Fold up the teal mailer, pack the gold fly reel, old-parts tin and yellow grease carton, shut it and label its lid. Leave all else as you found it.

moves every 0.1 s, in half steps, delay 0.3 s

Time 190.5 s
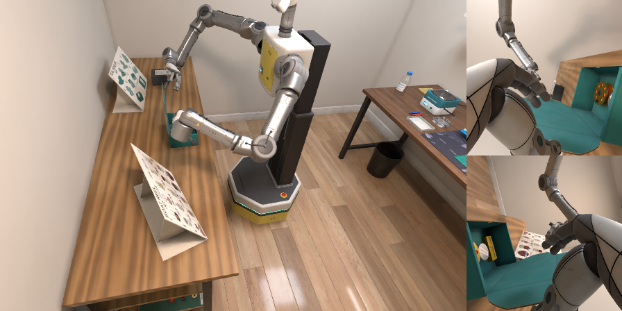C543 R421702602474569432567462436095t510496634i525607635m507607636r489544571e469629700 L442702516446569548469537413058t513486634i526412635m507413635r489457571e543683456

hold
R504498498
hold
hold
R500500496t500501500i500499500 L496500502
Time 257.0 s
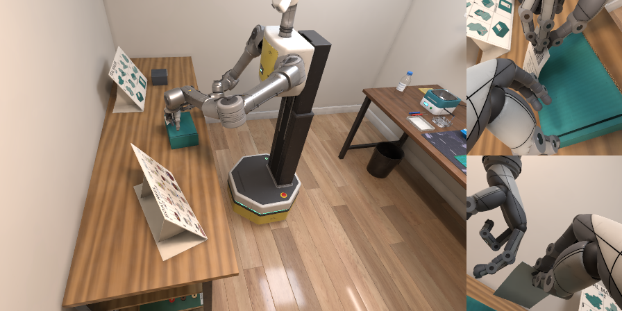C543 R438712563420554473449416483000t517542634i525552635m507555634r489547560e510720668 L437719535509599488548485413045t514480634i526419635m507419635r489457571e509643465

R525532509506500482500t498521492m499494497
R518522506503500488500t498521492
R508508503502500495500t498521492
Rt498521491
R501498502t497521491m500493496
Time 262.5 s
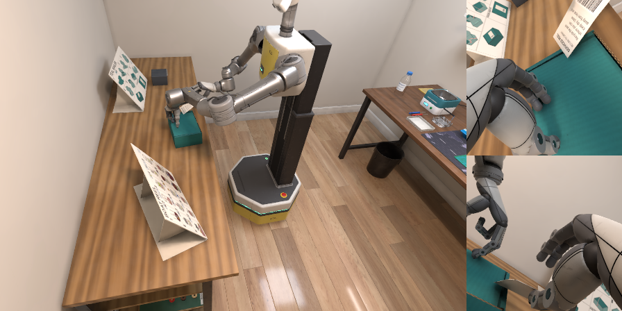C543 R454716599430567475436426479042t514521634i525579636m507579636r489543571e523708705 L433730555507599489548487413047t514480634i525416636m507419635r489457571e500653478

Ri500494500m500494500 Li500505500
Ri500494500m500494500 Li500506500
Ri500494500m500494500
Ri500494500m500494500
Ri500494500m500494500
Ri500494500m500494500 Li500506499m500493502
Ri500494500m500494500 Li500506499
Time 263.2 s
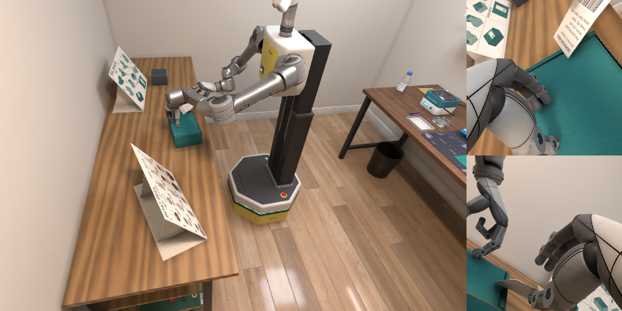C543 R454716599430567475436426480034t514521634i525571636m507571636r489543571e523708705 L433730555507599489548487413046t514480634i526417636m507419635r489457571e500653478

Ri500494499m500494499
Ri500493499m500494499 Li500498500
Ri500494500m500495500 Li500496500
Rm500495500 Lm500495503
Rt501504500i500499500m500501500
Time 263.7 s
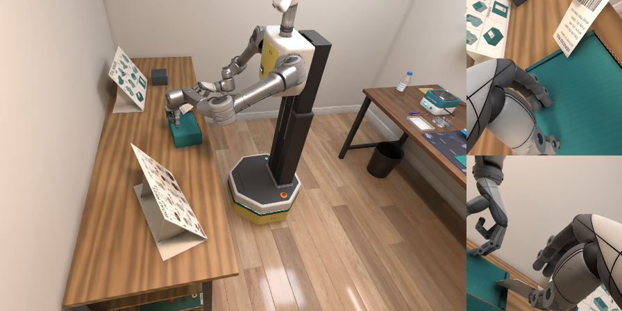C543 R454716599430567475436426479024t514521634i525561635m507561635r489543571e523708705 L433730555507599489548487413044t514480634i526423635m507417635r489457571e500653478

Rt501509499i499499499m500499499r500500499
Rt501516497i499496497m499496497r500500497
Rt502521495i498492496m499492496r500500497
Rt501516495m499493496r500500497
Rt500512497i499493499m500493498r500500497
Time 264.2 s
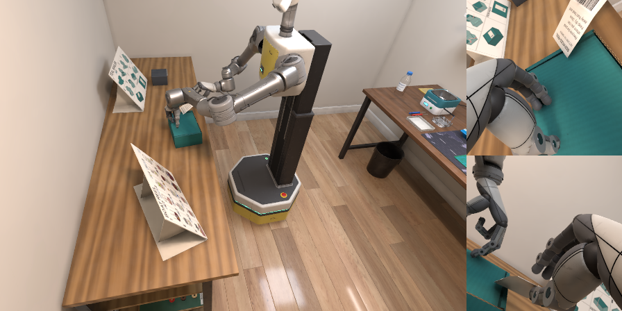C543 R454716599430567475436426479013t515527634i525556635m507557635r489543570e523708705 L433730555507599489548487413046t514480634i526419635m507418635r489457571e500653478

Rt499509498i499493498r500500497
Rt500510497i498491497m500493498r500501497 Lm500496504
Rt500513496i498491497m499492497r500501497
Rt500514496i498491497m499491497r500501497
Rt501515495i497491496r500501497
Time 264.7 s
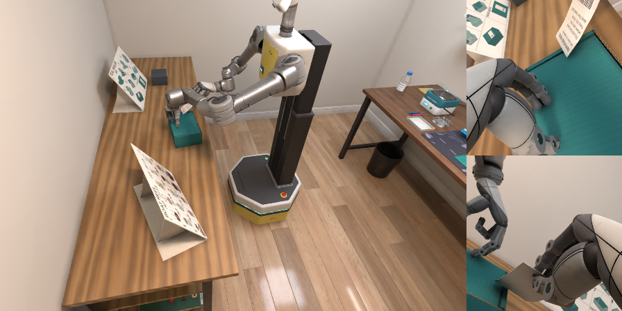C543 R454716599430567475436426480000t517539632i525551634m507551633r489543565e523708705 L433730555507599489548487413046t514480634i526419635m507418635r489457571e500653478

Rt501517495m498491496
Rt501517494r500501499
R498490496498498505500t501517494r500502499 L507512491
R494474492495496515500t501517494 L505502491
R487468473494498518500t501517494 L505492491
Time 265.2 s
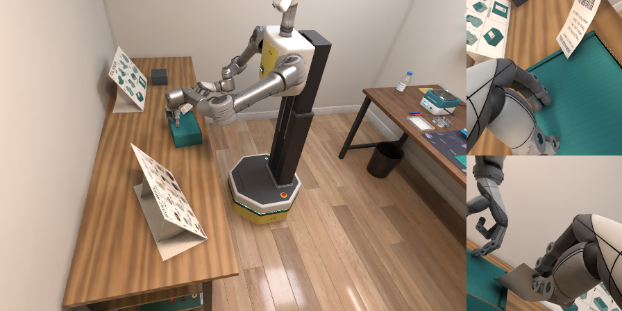C543 R454716599430567475436426480000t517538633i524550634m508549634r489545561e523708705 L433730555506599489548487413045t514480634i526419635m507418635r489457571e500653478

R480476448495498513500t501517494 L505482491
R476486432498500510500t501517494 L509468485m500499500
R475490426499500507500t501517494 L516456476m500503497
R477492425t501517494m497491494 L526456465m500504497
R475492426497500503500t501517494 L532468456500498500500m500503498
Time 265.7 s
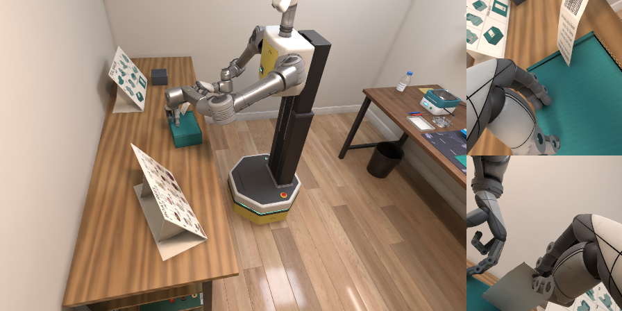C543 R449710591424558471445418481000t517538633i523550634m508549634r489547560e521711700 L433727554508599488548485413047t514480634i526419635m507414639r489457571e500651477

R474492424498500505500t501517494 L534482451
R473494425498498505500t501517495 L537490448499498498500
R480494443t501517495 L529494460499498498500
R494496474t501517494e494506470 L515496483
R501498497500500500500t501517494e503504492
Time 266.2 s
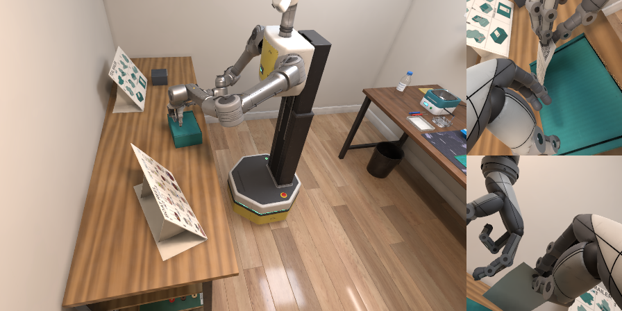C543 R441708570421554471449416483000t517538633i523550634m508549634r489547560e511717679 L441719543508599488549485414046t514480634i526419635m507418635r489457571e507645467

Rt501516494
Rt501516494
R501500502t502516494
Rt502516494 L502500499
R502500504t502516494m497491494 L502500499
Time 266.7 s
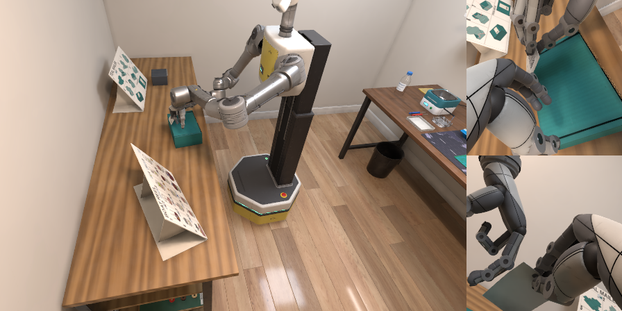C543 R439708565421553470450415483000t517538633i523550634m508549634r489547560e509719671 L443718539509599487549485414045t514480634i526419635m507418635r489457571e511644463

Rt502517494
Rt502517494
Rt502517494
Rt502517494
R503500501501500502500t502517494i499492497m497490494
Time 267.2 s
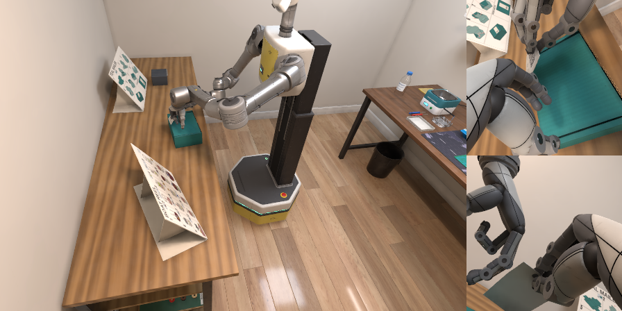C543 R439708565421553470450415483000t517538633i523550634m508549634r489547560e509719672 L443718539509599487549485414045t514480634i526419635m507418635r489457571e511644463

R509508501511504506500t502517494
R513518501521508509500t502517494
R518528501517506504500t502517494i498493497
R521536504508502499500t502517494
R525536509507500495500
R529534512505500491500
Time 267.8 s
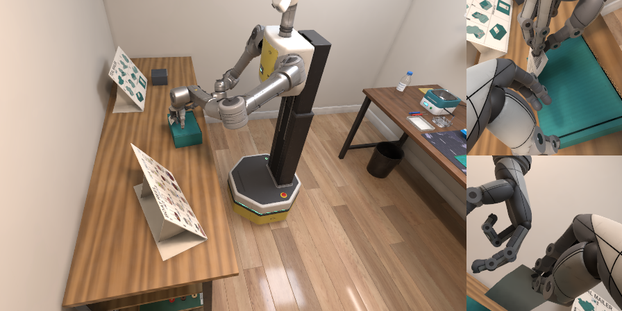C543 R441711566418552478453415476000t517538633i525549634m507549634r489547560e510719671 L443718539509599487549485414045t514480634i526419635m507418635r489457571e511644463

R528532510503500488500
R525530509505500485500
R521528509505500485500
R518524507505500487500
R513512505503500492500
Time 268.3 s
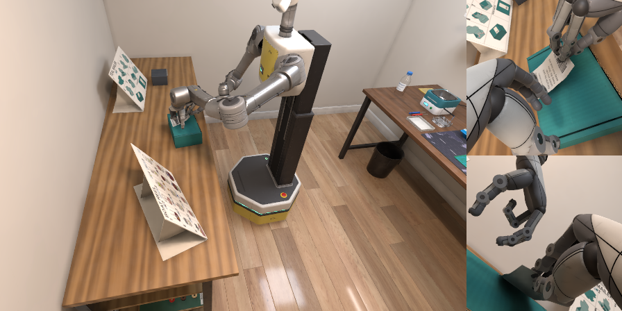C543 R448721568422559481446420472000t517538633i525549634m507549634r489547560e515721673 L443718539509599487549485414045t514480634i526419635m507418635r489457571e511644463

hold
R503498501
hold
hold
hold
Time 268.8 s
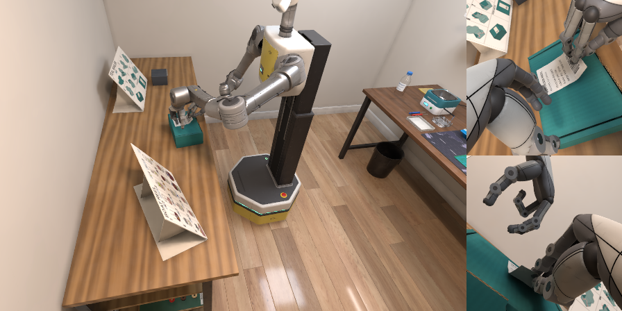C543 R451726569427566483440426470000t517538633i525549634m507549634r489547560e517721674 L443718539509599487549485414045t514480634i526419635m507418635r489457571e511644463

hold
R503496501
hold
hold
hold
L494508533
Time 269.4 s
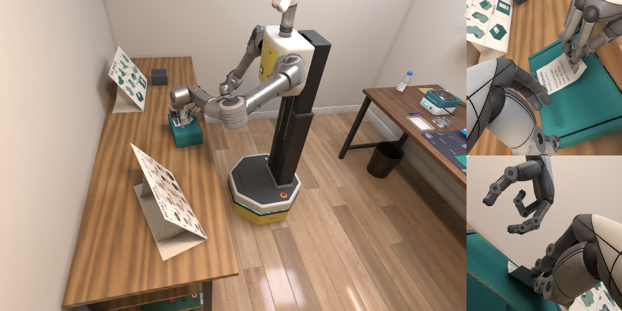C543 R451725569427566483440426470000t517538633i525549634m507549634r489547560e517721674 L443718539509599487549485414045t514480634i526419635m507418635r489457571e511644463

L487518566e460518545
L484526581e457524553
L485528573e462530553
L491534550e477530538
L498538527
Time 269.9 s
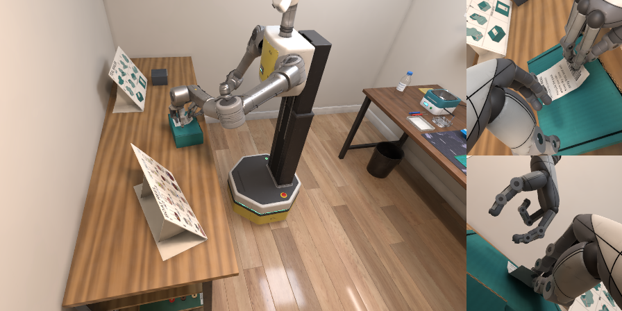C543 R451725569427566483440426470000t517538633i525549634m507549634r489547560e517721674 L442720545509599488549485414045t514480634i526419635m507418635r489457571e507646468

Rt505517494m498489493 L502534510
L501524502
Rt505518494 L503516497i500498501
Rt505518494m499491494 L503514497
Rt505518494
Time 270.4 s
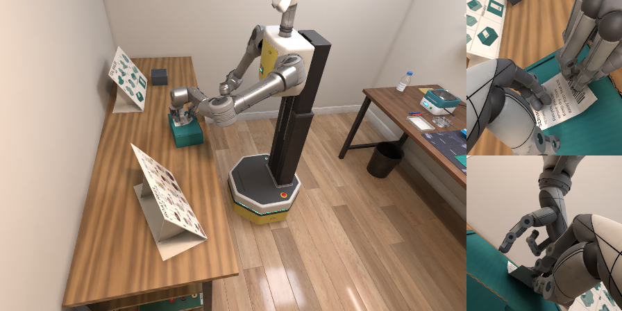C543 R451725569427566483440426470000t517538633i525549634m507549634r489547560e517721674 L439729557509599488549485414044t514480634i526420635m507419635r489457571e501653477

R502498499t505518493 Li500495501m500496501
Rt504513495i498495498m498492495 Li500494502m500495502
Rt501505499i499499500m499497499 Li500493502
Rt500500501i500501500m500501500 Lm500494502
Rt500499500 Li500492501
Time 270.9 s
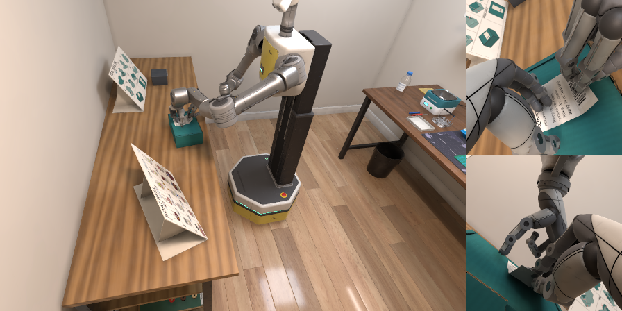C543 R451725569427566483440426470000t516537633i525549634m507548634r489547560e517721674 L439730558508599489549486414042t514480634i526422634m507421634r489457571e501654477

Ri501502501m500501500 Li499491501m500494502
Rt500501499m500502500 Lm500494502
Rt500499499i501506501m500504500 Li500490501
Rt499494499i501513502m500510500r500498503 Lm500494502
Rt498489500i501516501m500516501r500497507 Lm500494502
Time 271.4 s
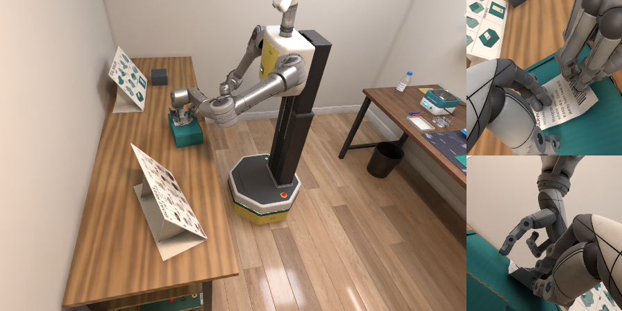C543 R451725569427566483440426470000t516534634i525548634m507549634r489547560e517721674 L439730557508599489549487414043t514480634i526421635m507420635r489457571e501654477

Rt498485501i501517501m500518501r500497507
Rt498485501i500514500m499514501r500499506 Li501494501
Rt498488500r500500504
Rt499492499i499504499r500500503 Li501495501m500494502
Rt499494499m500501500
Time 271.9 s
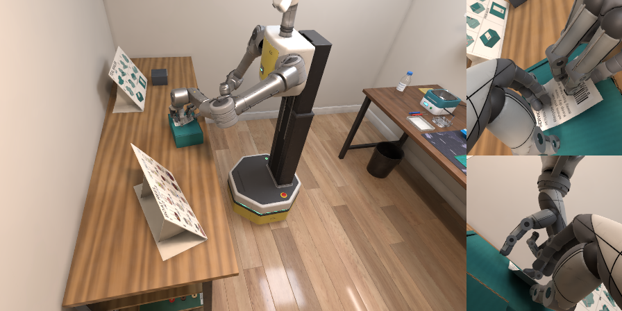C543 R451725569427566483440426470024t515525633i526565636m507566635r489544566e517721674 L439730557507599489549487414046t514480634i525417635m507418635r489457571e501654477

Rt499496500
Rr500500501 Li501496501
Rt500498501
Rt500500501
Rt500501501 Li501496501
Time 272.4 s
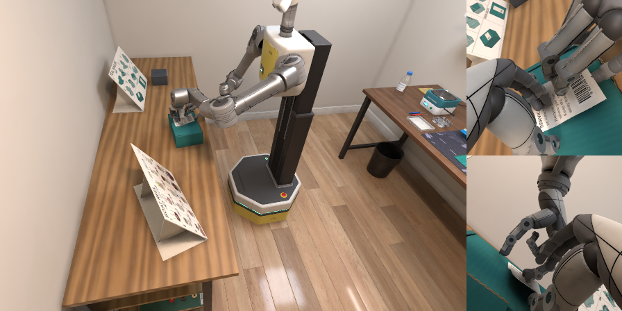C543 R451725569426566483440425470041t513516633i525574635m507574635r489544571e516721673 L439730557508599489549487414046t514480634i525417635m507418635r489457571e501654477

Rt500501500 Lm500494502
Rt500502500 Li501497501
Rt500502500
Rt500502500
Rt500502500 Lm499494502
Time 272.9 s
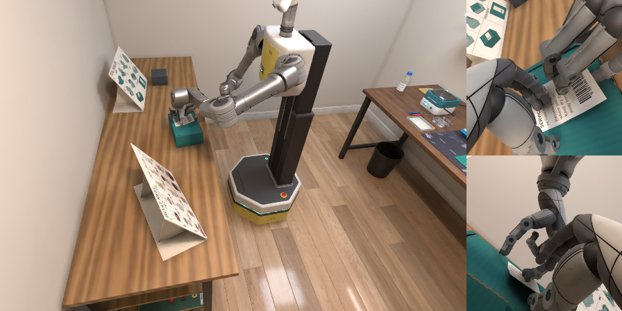C543 R451725569427566483440426470040t513517634i525574635m507574635r489544571e517721674 L439730557507599489550487414046t514480634i526417636m507418635r489457571e501654477

Li501497500
hold
Rt500501500
hold
hold
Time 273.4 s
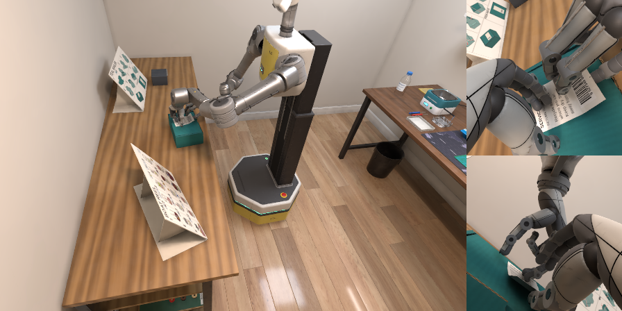C543 R451725569427566483440426470037t513520634i525574635m507574635r489544571e517721674 L438730558507599489550487414046t514480634i526418636m507418635r489457571e501654477

hold
hold
hold
hold
Lm500494502
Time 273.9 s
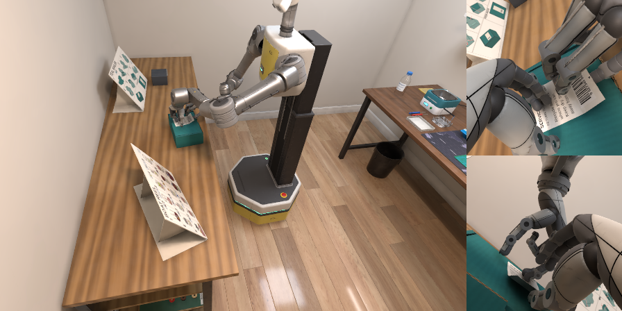C543 R451725569427566483440426470037t514520634i525574635m507574635r489544571e516721674 L438730558507599489549487414046t514480634i526418635m507418635r489457571e501654477

hold
Li501498500m500494503
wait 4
R503500501
R505500502 Lm500493503
R510498502t500499500 Li500498501
R513496505
R518496506
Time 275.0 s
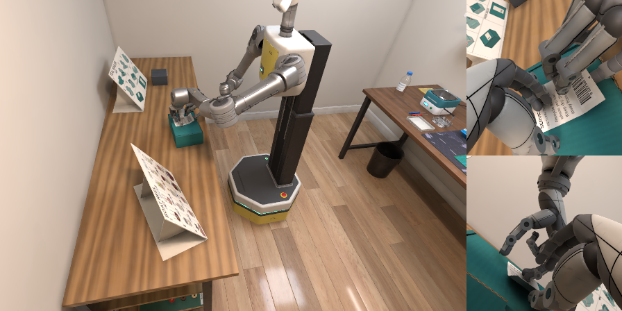C543 R451725569427566483440426470037t514521634i525574635m507574635r489544571e517721674 L438730558507599489549487414046t514480634i526418635m507419635r489457571e501654477

R515498505t500501500
R512500503t500502500
R510500504t500503500
Rt500503500
Rt500503500
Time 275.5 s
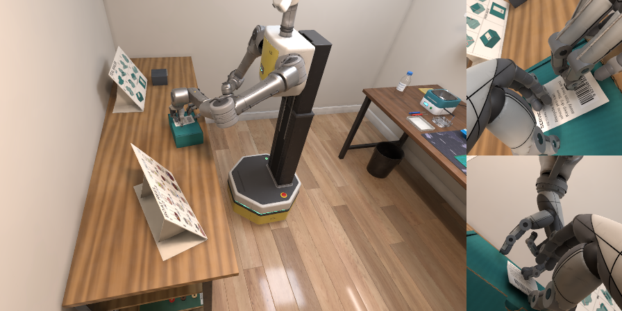C543 R454725570427566483440426470037t514520634i525574635m507574635r489544571e519722675 L438730558507599489549487414046t514480634i526418636m507418636r489457571e501654477

Rt500503500 Li500499500
Rt500503500
Rt500503500 Lm501492502
hold
hold
R499500498
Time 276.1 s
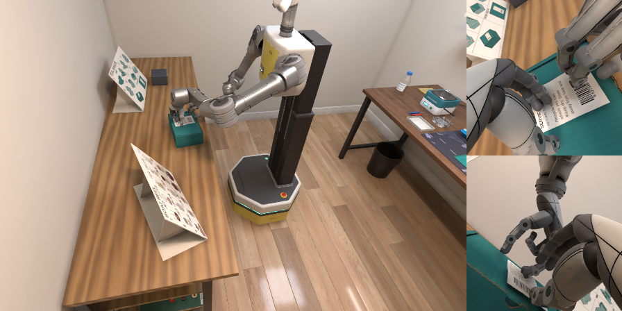C543 R456725571427566483440426470032t514525634i525574635m507574635r489544571e519722676 L438730558507599489549487414045t514480634i526418636m507419635r489457571e501654477

hold
R500500500
Li499499499
hold
R508492510t499497500i500504500m500504500
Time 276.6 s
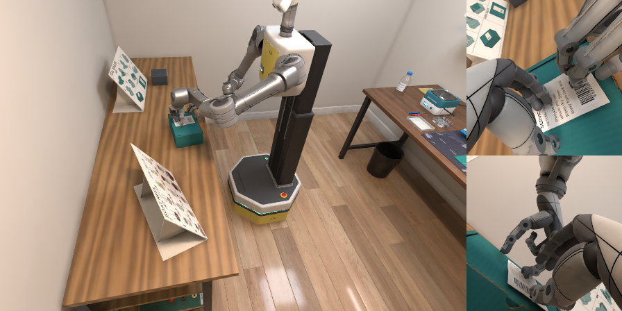C543 R456725570427566483440426470030t515527634i525574635m507574635r489544571e519722675 L438730558507599489549487414046t514480634i526418636m507418635r489457571e501654477

R524480527499500498500t499493500i500507500m500507500
R520472548496502495500t498490499i500510500m500510500 L507510495i500500501
R499468565492504492500t498489499i500511500m500511500 L505500496
R480468576490506491500t498489500i500511500m500511500 L506490498i500501501m500493503
R472470579490506491500t498491500i500509500m500509500 L506480500m500494503
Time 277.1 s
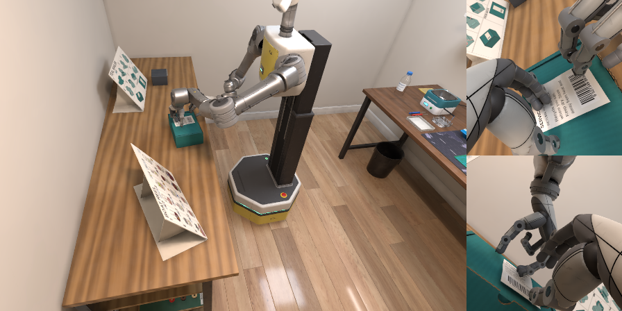C543 R459722574427567483439426471040t514523634i525579635m507579635r489544571e521722678 L438730558507599489549487414046t514480634i525417635m507418635r489457571e501654477

R469472580490506491500e492458568 L518476506m500497501
R469476580495506493500m500503500 L537480515500498500500m500505498
R466480579498508494500i500501500 L542494517m500507497
R461484577500508496500 L533510510m500506498
R458488576502508495500 L517520504
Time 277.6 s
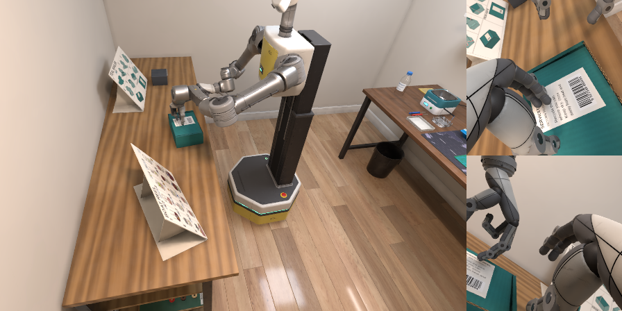C543 R452715595432571480432429480068t512509634i525593635m507593635r489544572e519713696 L441726558508599488550485414049t514480634i525418636m507411638r489457571e501652476

R460488575502506495500e495442554 L507520501
R470490558501506497500e500456541 L504518498
R487494527e498480516 L504514498
Re496498502
L503500497499500498500i501500500
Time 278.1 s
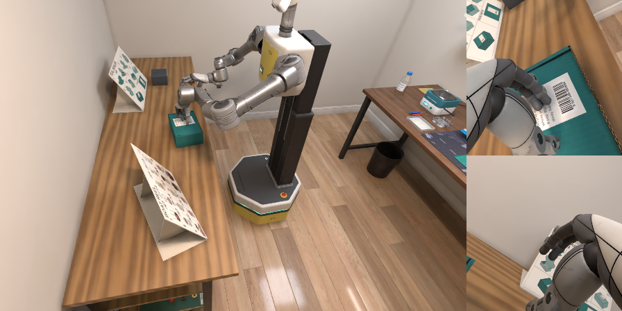C543 R441711616435574484427433484069t512508634i525593635m507594635r489544572e517697713 L446729560509599488550485415046t514480634i525418636m507418635r489457571e503655474

L504490498
L504478500
L520474507
L543480514e505492491
L549494514e506502493
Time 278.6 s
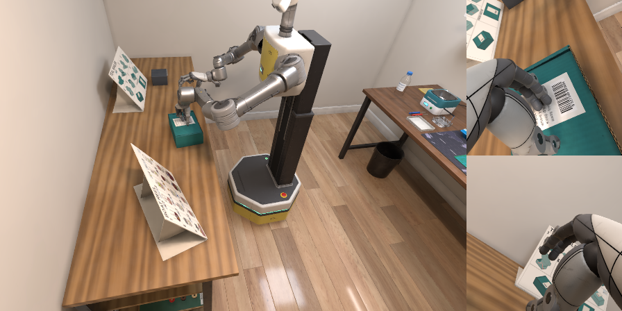C543 R440711618435574485427433485069t512508634i525593635m507594635r489544572e517694716 L447729560509599488550485415045t514480634i526419636m507418635r489457571e503655474

L535508511
L518518506
L507520501
L504518500
L502516499
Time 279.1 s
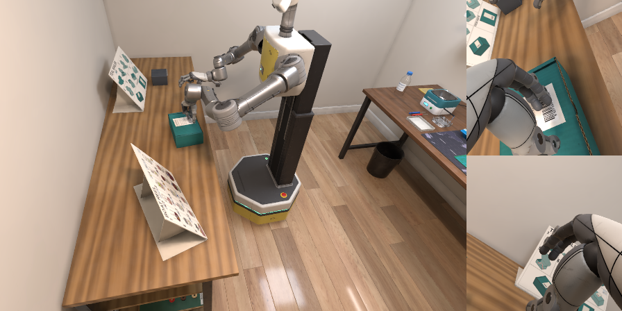C543 R441711618435574485427433485069t512508634i525593635m507594635r489544572e517695716 L455727563509599488550485415045t514480634i526419636m507418635r489457571e505654472

L502506499
L503498497i500499500
L503488497
L504476498
L504476500
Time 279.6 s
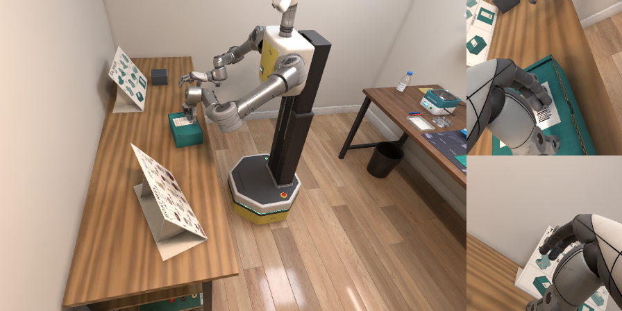C543 R441711618435574485427433485069t512508634i525593635m507594635r489544572e517695716 L455730564509599488550485415045t514480634i526419635m507419635r489457571e505657473

L504486500
hold
hold
hold
hold
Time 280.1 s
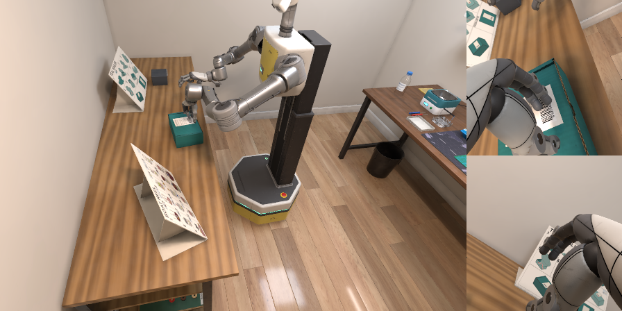C543 R441711618435574485427433485069t512508634i525593635m507594635r489544572e517695716 L456726564509599488550485415045t514480634i526419635m507418635r489457571e505655472

hold
R504498498
hold
R504498498
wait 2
R504496498t500499500i500501500m500501500 L513468495t500502500i500498500m500498500
R504494498t499495500i500505500m500505500 L523440484500498500500t499505500i500494500m500495500
Rt499492500i500508500m500508500 L531444454500496500500t499508500i500491500m500492500
Rt498490500i500510500m500510500 L535462429500496500500t498510500i500490500m500490500
Rt499491500i500509500m500509500 L536472415500496500500t498511500i500490500m500489500e560460436
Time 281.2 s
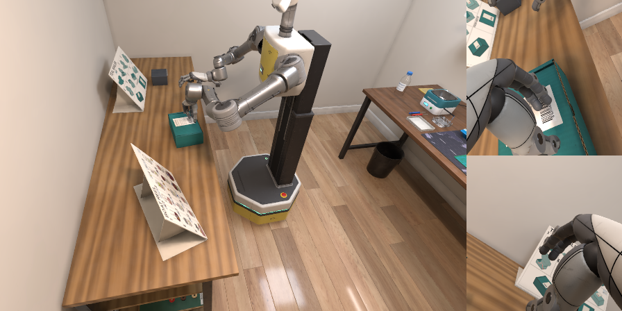C543 R441711618435574485427433485069t512508634i525594635m507594635r489544572e517695715 L457724563509599488550485415046t513480634i526418635m507418635r489457571e505653471

L537474413500494500500t498511500i500490500m500489500
L538474415499494498500t499508500i500492500m500492500
L538474415499494498500t499505500
L536474415499494498500
L534474421499496498500
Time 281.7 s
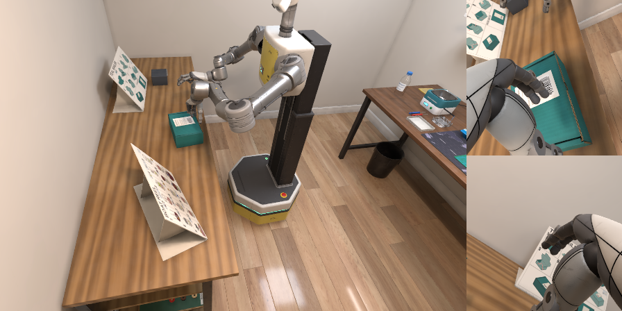C543 R441710618435574485427433485095t510495634i526607635m507607635r489544572e517695716 L465713545508599488554486417076t511495634i526403636m507403635r489457571e519643456

L520484450
L506494484
hold
hold
L503498501
